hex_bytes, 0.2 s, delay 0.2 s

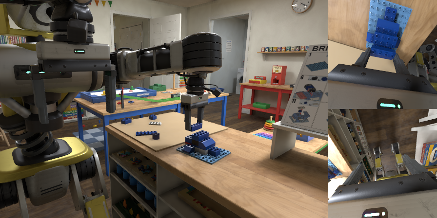R -155 96 386, 0 100 0, -78 0 -63, 110. L 118 247 787, 0 100 0, -71 0 -70, 62. Base. Camera 1144, 0 23 97, 100 -1 0

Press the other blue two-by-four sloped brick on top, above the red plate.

8008008008008008000007EF7F787480080080085D800800800
